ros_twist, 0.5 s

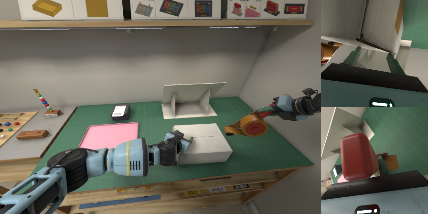R 527 -520 260, 64 17 -75, -32 -83 -46, 22. L 522 -151 119, 72 -53 -45, 59 81 -1, 75. Base. Camera 133 -5 627, 78 -4 -62, -6 -100 0

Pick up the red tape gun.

right_twist: {linear: {x: -0.013, y: 0.033, z: 0.003}, angular: {x: -0.44, y: -0.07, z: 0.51}}
right_gripper: {position: 0.000}
left_twist: {linear: {x: 0.000, y: 0.000, z: 0.000}, angular: {x: 0.00, y: 0.00, z: 0.00}}
left_gripper: {position: 0.075}
cmd_vel: {linear: {x: 0.000, y: 0.000}, angular: {z: 0.000}}
